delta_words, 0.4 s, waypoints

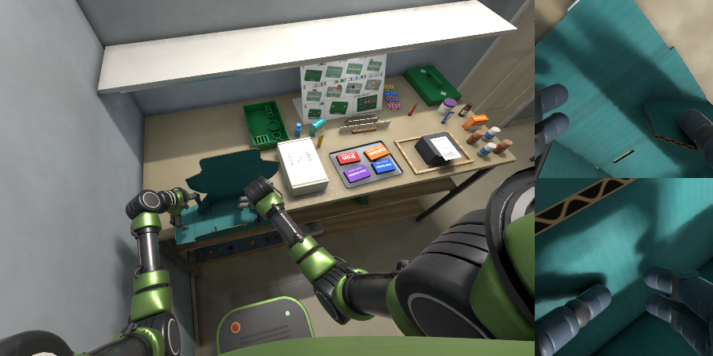R -76 881 413, -50 83 24, -86 -51 0, 23, tips 0 -18 143, 12 22 146, -12 23 147. L -282 857 371, 15 99 2, 49 -9 87, 81, tips 0 50 146, 12 -48 147, -12 -48 147. Base. Head -13 58. Camera 1707, 0 85 53, 100 0 0

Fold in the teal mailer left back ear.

R left 2 down 11 tipaway 0 open 25t500474505i500501500m500500500 L right 22 down 1 near 7 tipaway 8 cw 13 tipleft 11 close 1t500499500i500500500m500501500 B500500500 E500502
